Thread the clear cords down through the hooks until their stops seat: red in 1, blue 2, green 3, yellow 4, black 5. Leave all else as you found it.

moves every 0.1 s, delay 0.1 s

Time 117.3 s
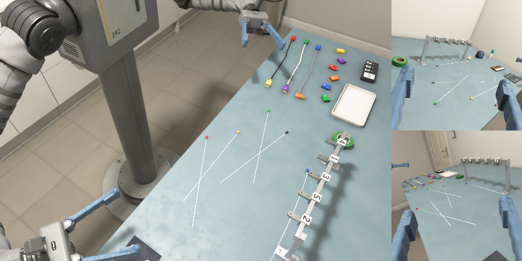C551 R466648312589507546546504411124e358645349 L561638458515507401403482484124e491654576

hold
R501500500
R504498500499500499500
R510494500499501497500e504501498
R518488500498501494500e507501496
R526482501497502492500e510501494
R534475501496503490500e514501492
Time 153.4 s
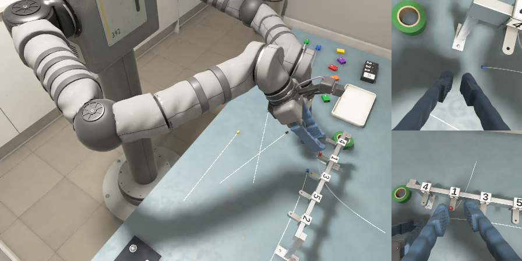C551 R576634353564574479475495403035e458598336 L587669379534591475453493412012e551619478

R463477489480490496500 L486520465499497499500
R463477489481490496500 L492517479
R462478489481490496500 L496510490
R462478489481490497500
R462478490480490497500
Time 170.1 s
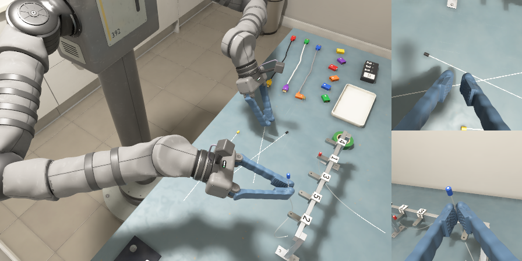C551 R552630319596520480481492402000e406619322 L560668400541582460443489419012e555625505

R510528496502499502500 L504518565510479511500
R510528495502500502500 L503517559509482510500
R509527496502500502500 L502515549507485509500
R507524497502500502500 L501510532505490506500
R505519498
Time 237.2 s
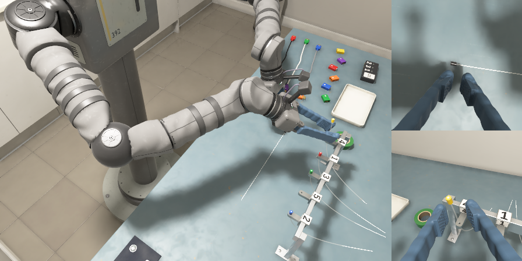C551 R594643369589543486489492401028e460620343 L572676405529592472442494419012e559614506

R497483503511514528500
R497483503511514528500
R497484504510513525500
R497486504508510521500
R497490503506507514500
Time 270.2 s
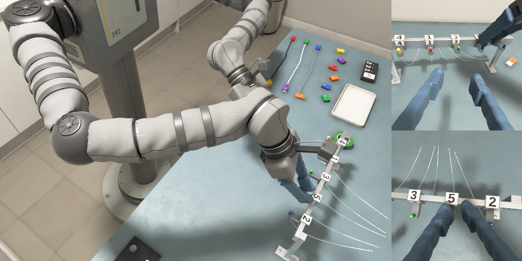C551 R567646325552583480465500406014e450600331 L557643365554544428420500440040e555616488

R496485503500499500500
R491476507499497495500
R487471510498494490500
R487479510498494490500
R492488506499496493500
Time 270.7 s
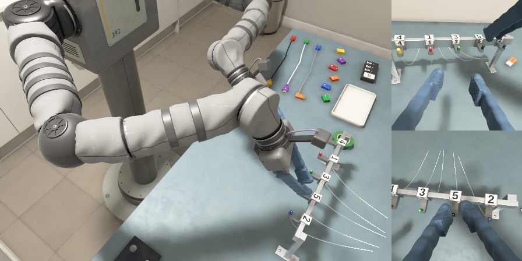C551 R563639327558579481468501405014e445599328 L557643365554544428420500440040e555616488

hold
hold
hold
hold
hold
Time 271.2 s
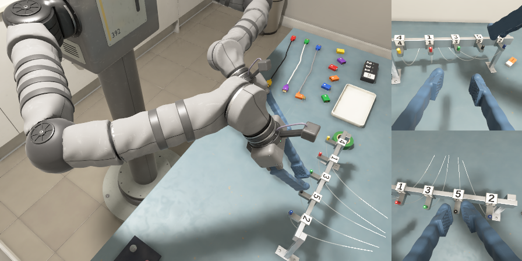C551 R562637328562576482471502404014e440600326 L557643365554544428420500440040e555616488

hold
R483500504498501495540
R466500508496502490540
R447499511494503486540
R441498513494504483540
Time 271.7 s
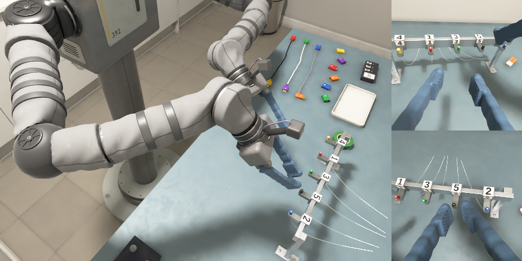C551 R556637330566572479469501405019e435601324 L557643365554544428420500440040e555616488

R444498514494504484540
R453498513496503486526
R470498509
R485499504499501496500
hold
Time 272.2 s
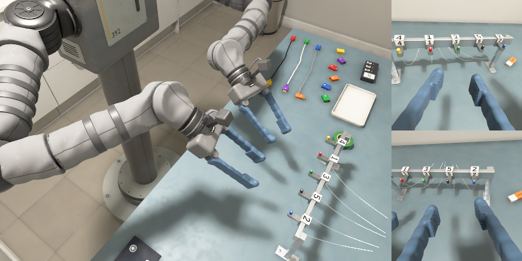C551 R537636335577556472465501406061e411607319 L557643365554544428420500440040e555616488

hold
hold
hold
R500500500
hold
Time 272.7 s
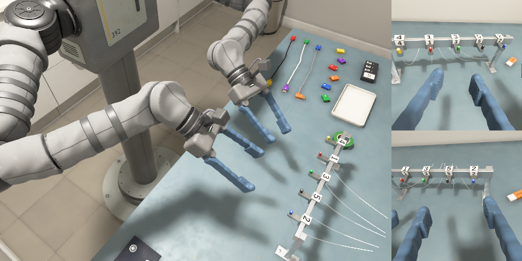C551 R536636335578556471465501406080e410607319 L557643365554544428420500440040e555616488

hold
hold
hold
hold
hold
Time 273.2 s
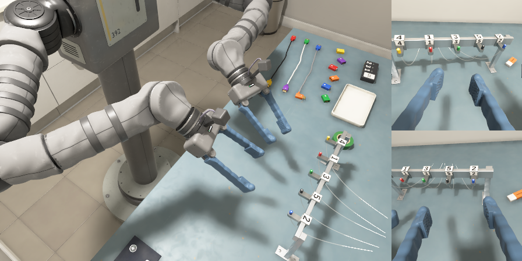C551 R536636335578556471465500406080e410607319 L557643365554544428420500440040e555616488

hold
hold
hold
hold
hold
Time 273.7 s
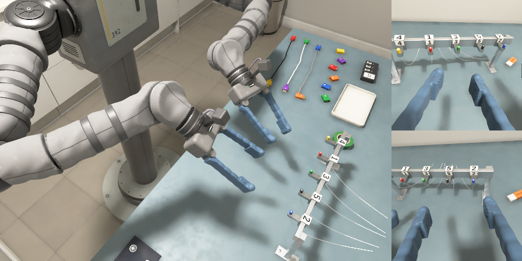C551 R536636335578556471465500406080e410607319 L557643365554544428420500440040e555616488

hold
hold
hold
hold
hold
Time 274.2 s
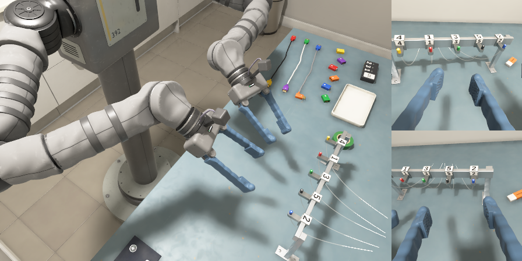C551 R536636335578556471465500406080e410607319 L557643365554544428420500440040e555616488

done
